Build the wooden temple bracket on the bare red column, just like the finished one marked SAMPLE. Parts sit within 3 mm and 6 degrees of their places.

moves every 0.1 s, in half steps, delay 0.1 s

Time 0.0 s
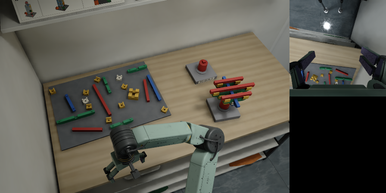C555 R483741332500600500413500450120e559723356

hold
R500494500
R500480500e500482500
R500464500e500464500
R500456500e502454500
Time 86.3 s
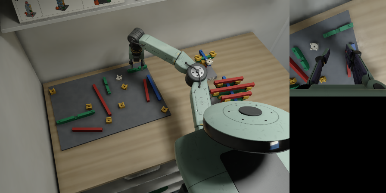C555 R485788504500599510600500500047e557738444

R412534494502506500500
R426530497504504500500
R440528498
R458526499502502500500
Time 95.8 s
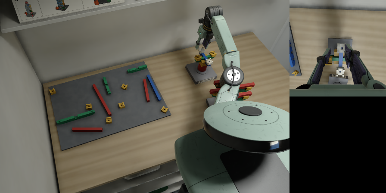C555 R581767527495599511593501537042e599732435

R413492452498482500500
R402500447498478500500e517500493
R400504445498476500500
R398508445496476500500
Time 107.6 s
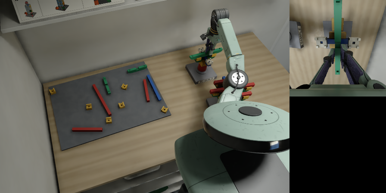C555 R595771520501600500466500594015e604735434

hold
hold
R500500500500500500510
hold
hold
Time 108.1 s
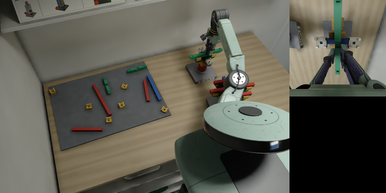C555 R595771520500600500466500594015e605736434

hold
hold
hold
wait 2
R500482500
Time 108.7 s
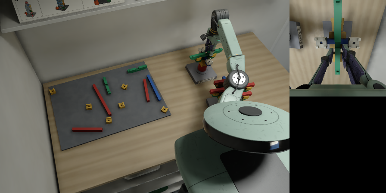C555 R595771520500600500466500594025e605736434

R498464500
R494452500
R488456499
R472462502
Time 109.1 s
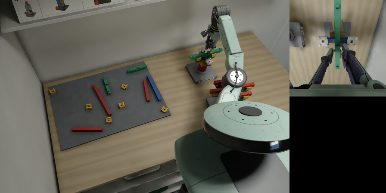C555 R594764520500600500466500594025e601733435

R450472502500500500505
R426484503502498500500
R408492501
R394504502504498502500
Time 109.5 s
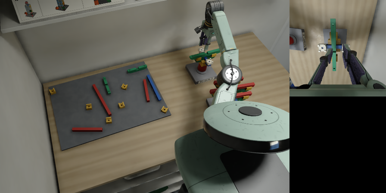C555 R582759521500600501466499594030e595729436

R386512502
R388518502504500502500
R383522504
R387528504504500502500
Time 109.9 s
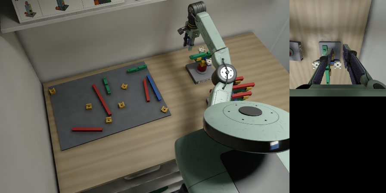C555 R562761521499600503465497594030e590730438

R387532504504498502500
R390534502504498502500
R392536502504498502500
R392542502504500502500
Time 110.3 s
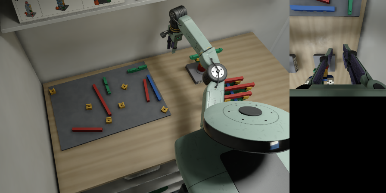C555 R536768521498600506465494593030e581733442

R392546502504500502500
R396548503504500502500
R400552503504498502500
R402560503504498502500
